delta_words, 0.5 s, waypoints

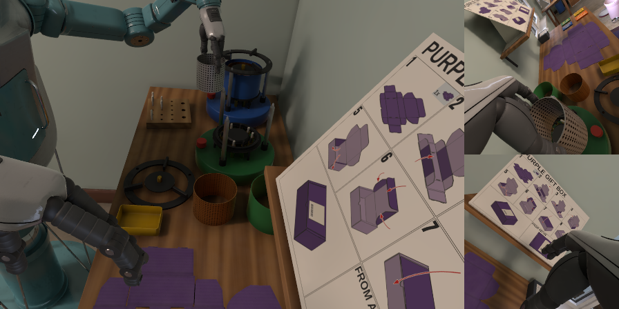R -113 265 161, 29 96 -3, 95 -29 -11, 96, tips 15 -12 123, 21 106 124, 4 106 125. L -21 381 864, 1 100 1, -46 0 89, 51, tips 15 -1 125, 15 -91 126, 7 -45 63. Base. Camera 710, 6 63 77, 100 -10 0

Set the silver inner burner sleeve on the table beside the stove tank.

R right 0 L left 78 down 130 away 22 cw 34 tipleft 1 close 15t500480500i501521500m500500500 B500500500
